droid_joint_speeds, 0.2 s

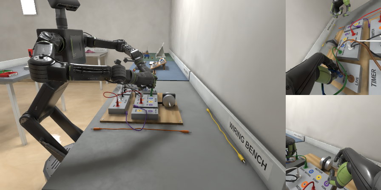R joints 55 64 -62 87 126 -26 -25, 582 -267 144, 22 60 -77, 88 22 42, 14, tips 17 26 106, 17 68 108, 6 44 74, -10 40 66, -21 39 60. L joints 80 28 -93 92 61 -44 28, 550 7 81, 8 -4 -100, -70 71 -9, 2, tips 14 -37 124, 25 -54 126, 6 -53 125, -10 -42 56, -22 -42 51. Torso joints 414. Base. Camera 608 -1152 407, -6 94 -33, 100 7 0

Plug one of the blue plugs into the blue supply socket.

[0.00, 0.00, 0.00, 0.00, 0.00, 0.00, 0.00, 0.85, 0.000, 0.000, 0.000, 0.000, 0.000, 0.000, 0.000, 0.000, 0.000, 0.000, 0.000, 0.000, 0.000, 0.000, 0.000, -0.02, -0.07, 0.01, 0.00, -0.08, -0.03, 0.09, 1.00, 0.000, 0.000, 0.000, 0.000, 0.000, 0.000, 0.000, 0.000, 0.000, 0.000, 0.000, 0.000, 0.000, 0.000, 0.000, 0.000, 0.000, 0.000, 0.00]
